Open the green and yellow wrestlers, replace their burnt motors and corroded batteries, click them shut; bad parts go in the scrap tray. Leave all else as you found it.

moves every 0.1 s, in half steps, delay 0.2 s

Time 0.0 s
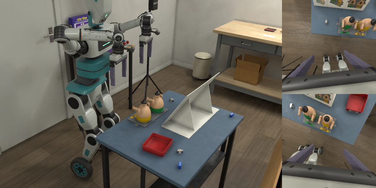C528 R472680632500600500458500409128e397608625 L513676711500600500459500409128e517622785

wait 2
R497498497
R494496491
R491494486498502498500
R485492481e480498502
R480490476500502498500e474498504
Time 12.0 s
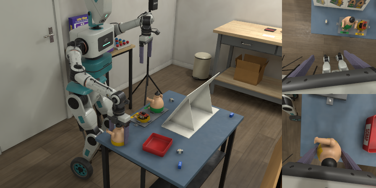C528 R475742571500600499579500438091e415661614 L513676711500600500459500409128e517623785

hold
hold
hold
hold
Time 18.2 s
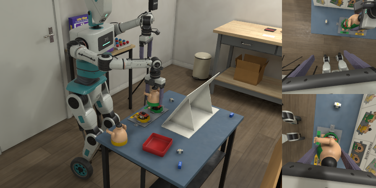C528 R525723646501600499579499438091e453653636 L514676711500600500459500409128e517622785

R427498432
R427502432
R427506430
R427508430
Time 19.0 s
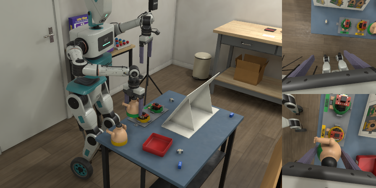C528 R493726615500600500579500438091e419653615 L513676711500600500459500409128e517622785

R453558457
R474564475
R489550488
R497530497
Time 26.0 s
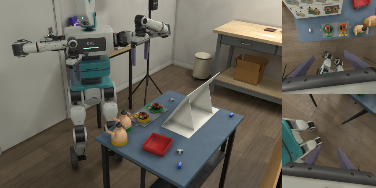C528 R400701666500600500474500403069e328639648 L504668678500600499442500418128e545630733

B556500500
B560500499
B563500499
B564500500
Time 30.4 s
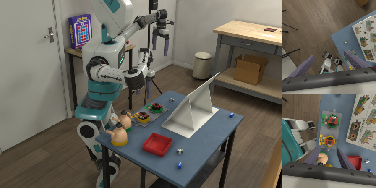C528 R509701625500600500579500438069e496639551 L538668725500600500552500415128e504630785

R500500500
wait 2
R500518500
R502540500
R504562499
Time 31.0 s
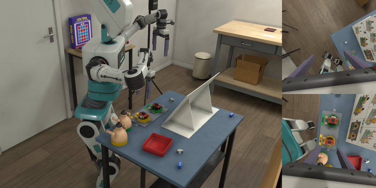C528 R509701625500600500579500438069e496639551 L538668725500600500552500415128e504630785

R504576499
R503582497
R503580497
R502564500
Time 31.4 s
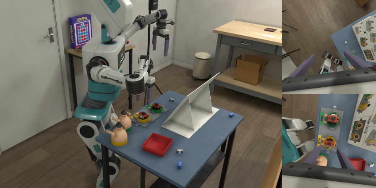C528 R509714625500600500579500438069e497646551 L538668725500600500552500415128e504630785

R502542500
R500520500
R500506500
hold
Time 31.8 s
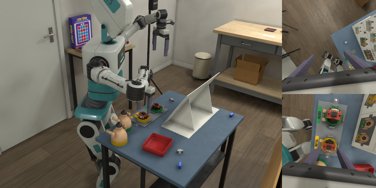C528 R510728625500600500579500438069e497654551 L538668725500600500552500415128e504630785

hold
R500516500e500504500
R498530500500500500486e500510500
R498522502e502506502
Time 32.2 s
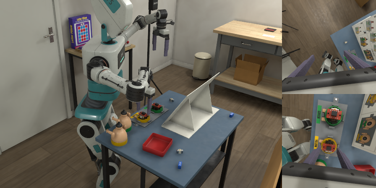C528 R510729625500600500579500438069e497655551 L538668725500600500552500415128e504630785

Re502502502
hold
hold
hold
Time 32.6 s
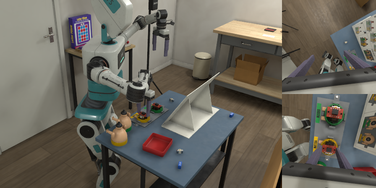C528 R510733625500600500579500438058e498656551 L539668725500600500552500415128e504631785

R500500498500500500495
hold
R500500500
hold
hold
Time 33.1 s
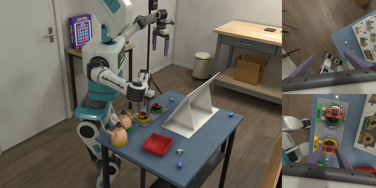C528 R510733625500600500579500438058e498656551 L538668725500600500552500415128e504631785

R500480510
R502464526
R503476561
R506504591
R506538589
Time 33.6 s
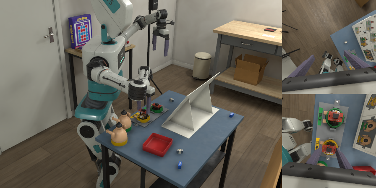C528 R510728629500600500579500438058e500654553 L538668725500600500552500415128e504631784

R503562569
R502560538
R501546512
R500524500
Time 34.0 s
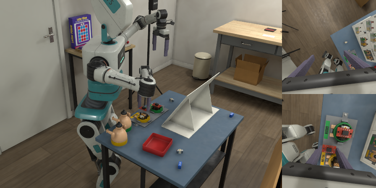C528 R510738646500600499579500438058e511660571 L538668725500600500552500415128e504630785

hold
R500500500
hold
R500500500500500500511
hold
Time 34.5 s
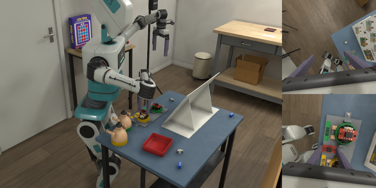C528 R511742647500600500579500438058e512664573 L538668725500600500552500415128e504631785

hold
hold
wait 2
R500476498e502480498
R502454491500500500474e499464486
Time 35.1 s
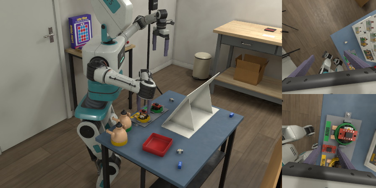C528 R511742647500600500579500438069e512664573 L538668725500600500552500415128e504631785

R504446462
R507452431
R509472420
R506498427
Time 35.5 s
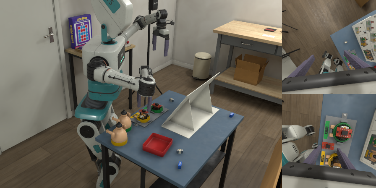C528 R511734643500600500579500438069e510658568 L538668725500600500552500415128e504631785

R504524456
R501538485
R497526497
R495510497
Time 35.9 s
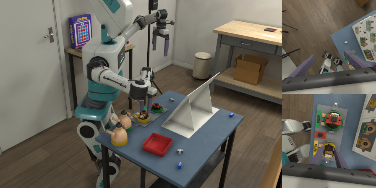C528 R513733629500600501579500438043e501656555 L538668725500600500552500415128e504631785

R497502497
hold
R500500498500500500481
hold
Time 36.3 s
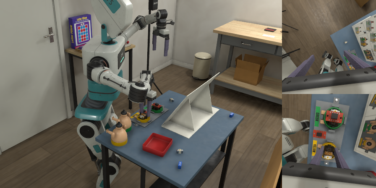C528 R512736628500600500579500438044e500658554 L538668725500600500552500415128e504631785

hold
hold
hold
hold
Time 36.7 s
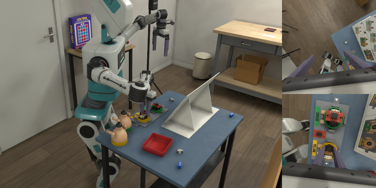C528 R512736628500600500579500438033e500658554 L538668725500600500552500415128e504631785

R500500500500500502500
R500500500504500507500
R500498498509500512500
R500498498512500516500
R500496498511500514500
R500494500508500508500
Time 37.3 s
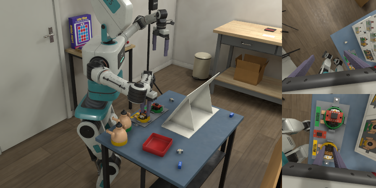C528 R512736628496600504578506438033e499659553 L538668725500600500552500415128e504631785

R500490498
R500486498
R500482498
hold
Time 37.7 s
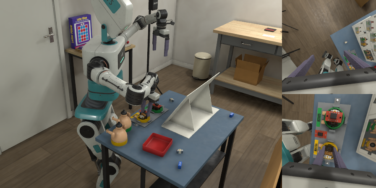C528 R512735628489599509578515439033e497659551 L539668725500600500552500415128e504631785

hold
hold
R500472498
R504448491
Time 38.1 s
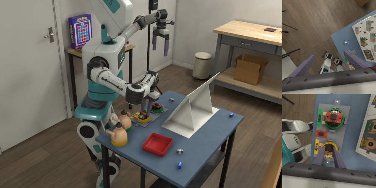C528 R512733628489599509578515439033e497658550 L538668725500600500552500415128e504630785

R515454456497496497500e473468473
R524474417497492495500e449476456
R529488399497492495500e435488449
R532498395497492495500e435496455
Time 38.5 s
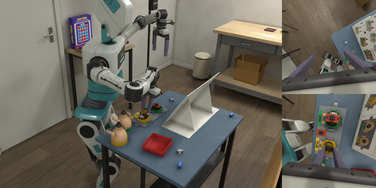C528 R514725623490599508579513440033e494654548 L538668725500600500552500415128e504630785

R533504392495492495500e438498463
R531504393495492495500
R532502395495492495500
R534502394494492493500
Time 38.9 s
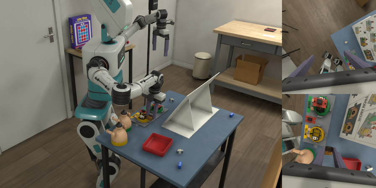C528 R521724600493600506583509445033e479652537 L538668725500600500552500415128e504630785

R534506394494492493500
R531512401495492495500
R521526428495494495500
R512536460497496495500
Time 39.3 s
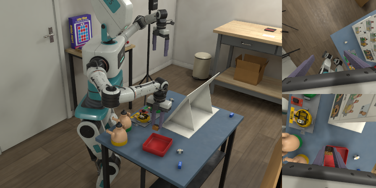C528 R528725577497600503586504450033e468653532 L538668725500600500552500415128e504630785

R505526485
R503508495498498500500
hold
R500500502500500500500
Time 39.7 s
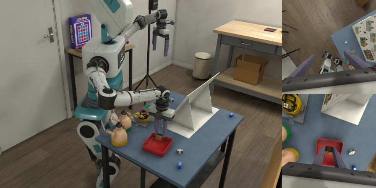C528 R532731566500600501588500452033e465655531 L538668725500600500552500415128e504630785

R498504502
R498522500
R500542498e504504501
R502542500
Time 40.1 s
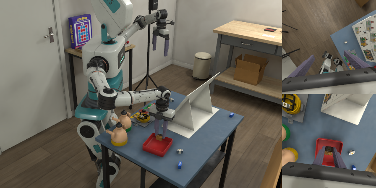C528 R532731566500600500588500453033e466655531 L538668725500600500552500415128e504630785

R502532500
R500518500
hold
hold
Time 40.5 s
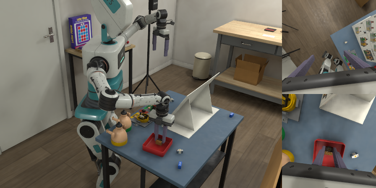C528 R532740566500600500588500453033e467656532 L539668725500600500552500415128e504630785

R498500500500500500510
hold
R500500500
hold
hold
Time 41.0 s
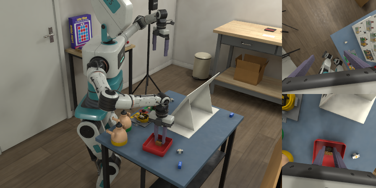C528 R532741566500600500588500453033e467657532 L538668725500600500552500415128e504630785

hold
R500474500
R502452498500504500500
R509452486500518500500
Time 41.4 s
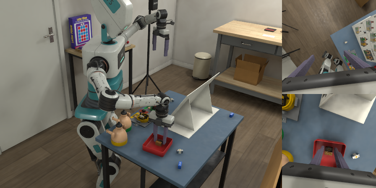C528 R532740566500600500588500453043e467657532 L538668725500600500552500415128e504630785

R516468470500530500500
R522482460500536500500
R525494455500536500500
R526498453500536500500
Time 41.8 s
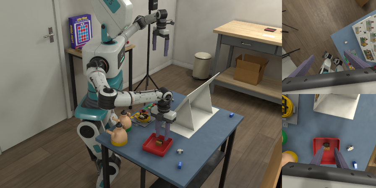C528 R534731561500600500579500439043e466654531 L538668725500600500552500415128e504630785

R526500453500536500500
R526500453500536500500
R524500454498536500500
R524500454498536500500
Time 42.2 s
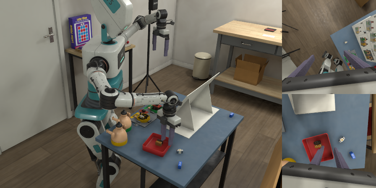C528 R540730551500600501559501420043e468654532 L538668725500600500552500415128e504630785

R526498453500536500500e518492506
R526498453500536498500
R526498453498536498500
R526502453498536500500
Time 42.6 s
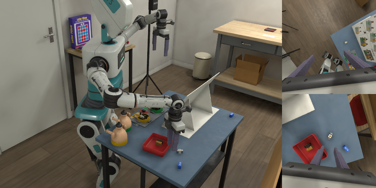C528 R546730540500600501534501406043e472654533 L538668725500600500552500415128e504630785

R526500453500536500500
R524500454500536500500
R524500454498536498500
R525506455498536498500
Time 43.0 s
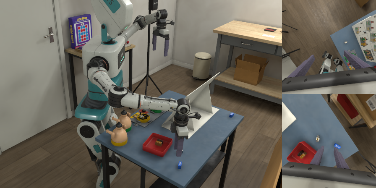C528 R552730530500600501507501400043e477654536 L539668725500600500552500415128e504630785

R524514460500534500500
R516520472500528500500
R509522484498522498500
R505514493498512498500
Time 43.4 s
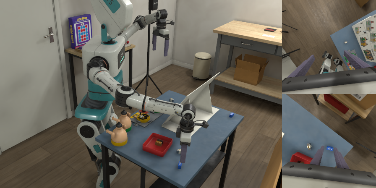C528 R557732521499600501480501402043e485656541 L538668725500600500552500415128e504630785

hold
hold
hold
R500512498
R500526498
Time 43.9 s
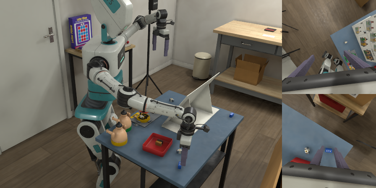C528 R558735520500600500473500404043e487658542 L538668725500600500552500415128e504630785

R500532500
R500528502500498500500
R500516502
R500504500
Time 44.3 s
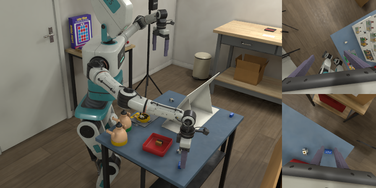C528 R558739519500600500473500404043e488660543 L539668725500600500552500415128e504630785

hold
R500500500500500500481
R500500500
hold
hold
